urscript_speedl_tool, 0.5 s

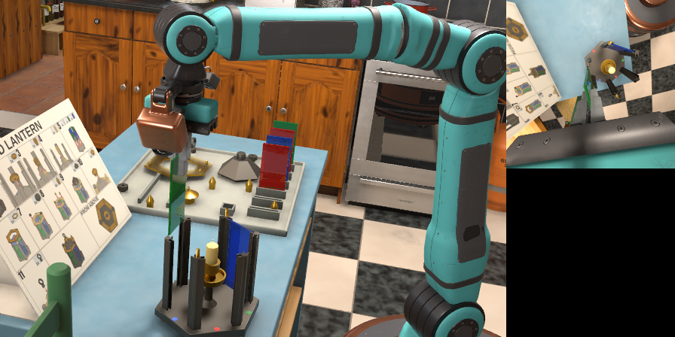R -86 447 1022, 0 100 0, 96 0 -27, 4. Camera 731, 3 39 92, 100 -8 0

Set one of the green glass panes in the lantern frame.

speedl(in_tool([0.000, 0.001, 0.014, 0.00, 0.00, 0.00]), a=5)
rq_move(255)
